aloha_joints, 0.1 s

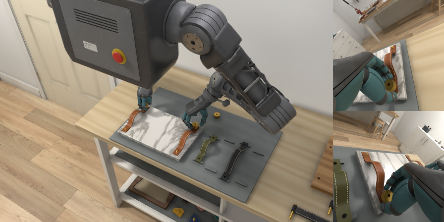R joints 9 43 -58 105 69 -68 -90, 221 -126 55, 0 0 -100, -65 76 0, 30, tips 15 24 124, 24 69 125, 7 69 125, -10 40 66. L joints 37 42 -90 102 80 -69 -103, 221 134 56, 2 1 -100, 93 37 2, 30, tips 15 -24 124, 23 -69 125, 6 -69 125, -10 -40 66. Torso joints 553. Base. Camera -665 -621 1094, 59 43 -69, 54 -84 -6
[0.643, 0.738, -1.570, 1.774, 1.395, -1.213, -1.798, 0.31, 0.015, -0.024, 0.124, 0.023, -0.069, 0.125, 0.006, -0.069, 0.125, -0.010, -0.040, 0.066, 0.154, 0.758, -1.017, 1.837, 1.212, -1.195, -1.568, 0.31, 0.015, 0.024, 0.124, 0.024, 0.069, 0.125, 0.007, 0.069, 0.125, -0.010, 0.040, 0.066, 0.553, 0.000, 0.000, 0.000]

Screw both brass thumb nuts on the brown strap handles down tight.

[0.499, 0.889, -1.462, 1.870, 1.366, -0.900, -1.448, 0.32, 0.015, -0.024, 0.124, 0.023, -0.069, 0.125, 0.006, -0.068, 0.125, -0.010, -0.041, 0.065, 0.331, 0.647, -1.175, 1.744, 1.204, -1.482, -1.901, 0.31, 0.015, 0.024, 0.124, 0.024, 0.069, 0.125, 0.006, 0.069, 0.125, -0.010, 0.040, 0.066, 0.553, 0.000, 0.000, 0.000]
